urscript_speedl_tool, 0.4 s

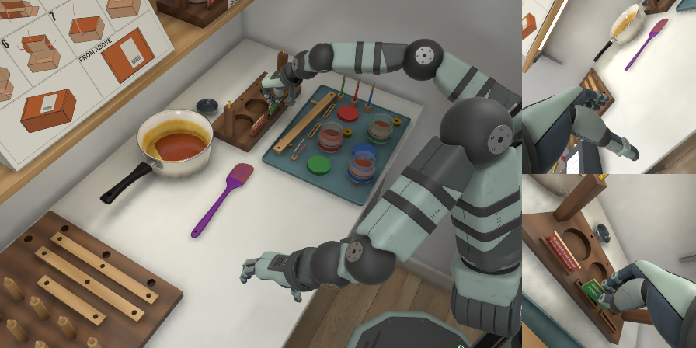R 66 895 1053, 11 98 17, -86 1 51, 0, tips 12 31 104, 20 43 106, 5 43 106, -8 35 49. L 51 800 427, -1 100 0, 85 1 -53, 81, tips 13 10 103, 18 -89 104, 3 -90 105, -11 -90 102. Base. Camera 971, 3 76 65, 100 -3 0

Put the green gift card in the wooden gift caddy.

speedl(in_tool([0.004, 0.002, 0.007, -0.23, -0.03, 0.05]), a=5) # right
rq_move(255) # right
set_thumb([0.000, 0.000, 0.000]) # right
set_index([0.000, 0.000, 0.000]) # right
set_middle([0.000, 0.000, 0.000]) # right
set_ring([0.000, 0.000, 0.000]) # right
speedl(in_tool([0.000, 0.000, 0.000, 0.00, 0.00, 0.00]), a=5) # left
rq_move(0) # left
set_thumb([0.000, 0.000, 0.000]) # left
set_index([0.000, 0.000, 0.000]) # left
set_middle([0.000, 0.000, 0.000]) # left
set_ring([0.000, 0.000, 0.000]) # left
set_base([0.000, 0.000, 0.000])
